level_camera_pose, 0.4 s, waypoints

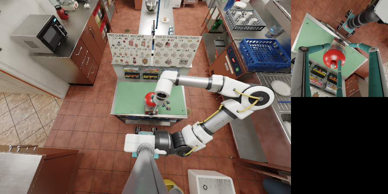R 89 722 235, 0 100 1, -100 0 -7, 75, tips 0 -43 200, 38 22 199, -38 22 199. Base. Camera 2026, 0 92 40, 100 0 0
R522680309500600501400500493075t500500500i500500500m500500500 B500500500

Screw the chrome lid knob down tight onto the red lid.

R523680307500600500400500493075t500499500i500500501m500500501
